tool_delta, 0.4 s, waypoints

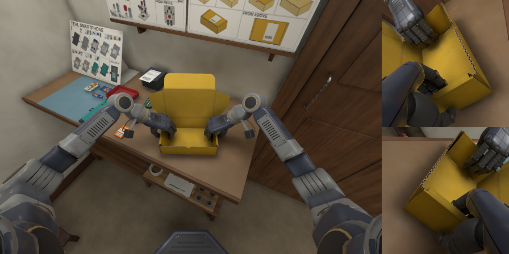R 107 568 406, 0 100 7, -100 0 0, 6, tips 14 38 124, 21 59 124, 4 59 124, -13 59 121, -27 60 109. L -115 556 407, 2 100 8, -100 3 -8, 22, tips 15 -32 122, 21 -68 124, 4 -71 125, -12 -74 121, -28 -71 109. Base. Head 0 50. Camera 586, 0 77 64, 100 0 0

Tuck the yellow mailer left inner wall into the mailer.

R500500500500500500494t501506498i501499499m500499500r500501500l500500500 L500504502507502510478t499485496i500511498m500507499r500504500l500505500 B500500500
